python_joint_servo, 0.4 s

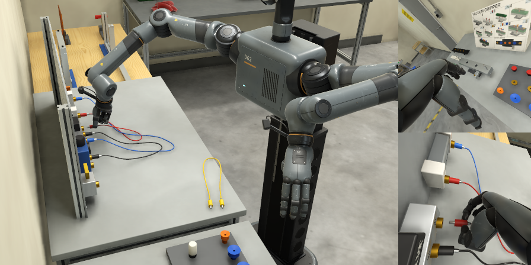R joints 64 85 -93 76 -96 62 -32, 528 -523 55, 43 11 -90, -59 -72 -37, 2, tips 16 31 108, 25 56 108, 6 45 63, -14 43 57. L joints 69 125 -67 122 -100 68 -112, 441 434 303, 0 0 -100, -71 -71 0, 96, tips 17 13 122, 29 -106 123, 6 -107 125, -18 -107 121. Torso joints 730. Base. Camera 1175 1002 1075, -52 -66 -54, -80 61 2
right.servo_j([1.115, 1.485, -1.631, 1.328, -1.682, 1.086, -0.561])
right.gripper.move(0.002)
right.move_thumb(0.016, 0.031, 0.108)
right.move_index(0.025, 0.056, 0.108)
right.move_middle(0.006, 0.045, 0.063)
right.move_ring(-0.014, 0.043, 0.057)
left.servo_j([1.210, 2.182, -1.172, 2.130, -1.753, 1.188, -1.959])
left.gripper.move(0.096)
left.move_thumb(0.017, 0.013, 0.122)
left.move_index(0.029, -0.106, 0.123)
left.move_middle(0.006, -0.107, 0.125)
left.move_ring(-0.018, -0.107, 0.121)
torso.move(0.730)
base.move(0.000, 0.000, 0.000)

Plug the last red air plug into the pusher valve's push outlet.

right.servo_j([1.116, 1.445, -1.627, 1.277, -1.676, 1.104, -0.517])
right.gripper.move(0.000)
right.move_thumb(0.018, 0.040, 0.105)
right.move_index(0.024, 0.048, 0.103)
right.move_ring(-0.013, 0.042, 0.057)
left.servo_j([1.209, 2.180, -1.172, 2.128, -1.754, 1.188, -1.959])
